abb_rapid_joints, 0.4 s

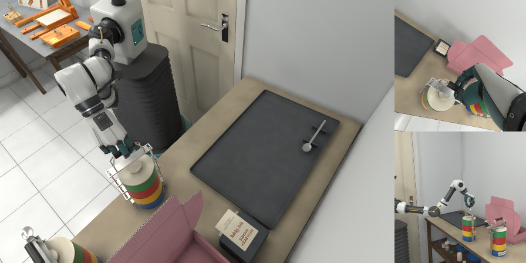R joints 77 50 71 28 -109 -2, 504 -619 1096, -3 0 -100, 92 -39 -3, 13, tips 15 32 124, 23 60 126, 6 60 125, -10 43 56, -22 42 51. Torso joints 230. Base. Camera 914 -863 1649, -34 53 -77, 89 44 -9
MoveAbsJ [77.3,50.0,71.3,28.3,-108.7,-1.8], vmax, fine, tool0;
g_MoveTo 12.9;
Set_thumb [14.9,31.9,124.2];
Set_index [23.3,59.7,125.7];
Set_middle [6.2,59.7,125.2];
Set_ring [-10.0,43.0,56.0];
Set_little [-21.7,41.6,51.2];
Set_torso [230.4];
Set_base [0.0,0.0,0.0];

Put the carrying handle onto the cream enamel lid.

MoveAbsJ [70.7,52.9,75.3,33.9,-106.0,1.6], vmax, fine, tool0;
g_MoveTo 0.0;
Set_thumb [16.3,46.1,120.2];
Set_index [22.8,52.5,122.9];
Set_middle [5.5,52.5,122.3];
Set_ring [-10.1,43.3,55.7];
Set_little [-21.0,40.7,52.0];
